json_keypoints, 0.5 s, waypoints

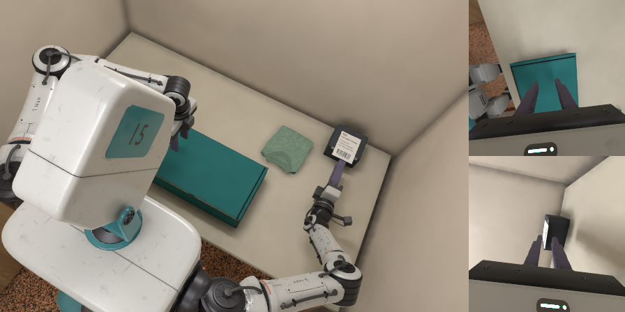R 694 -383 78, 99 3 -10, -10 0 -99, 26. L 446 111 158, 0 0 -100, 100 0 0, 45. Base. Camera -39 -230 1179, 46 14 -88, 48 -87 11
{"right": {"points": [575.1, -386.9, 90.0, 696.8, -383.2, 100.3, 692.0, -383.3, 54.9]}, "left": {"points": [445.4, 111.3, 277.8, 478.0, 111.3, 157.9, 413.3, 111.3, 157.7]}, "base": [0.0, 0.0, 0.000]}

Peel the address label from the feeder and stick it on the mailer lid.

{"right": {"points": [615.2, -383.6, 85.1, 736.3, -380.8, 92.9, 733.3, -380.8, 57.3]}, "left": {"points": [445.6, 111.3, 277.6, 478.1, 111.2, 157.7, 413.5, 111.3, 157.6]}, "base": [-0.1, 0.0, 0.000]}
